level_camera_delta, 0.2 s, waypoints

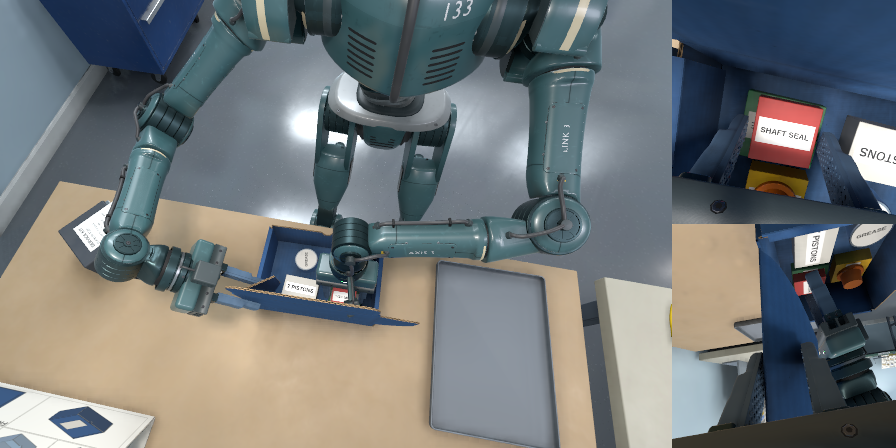R -138 586 133, 81 57 -14, 14 4 99, 31. L 21 716 161, -3 98 -20, -99 0 17, 60. Base. Camera 757, 1 91 41, 100 -1 0

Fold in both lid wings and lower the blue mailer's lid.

R502498499501500500490 L501469504500500500500 B500500500
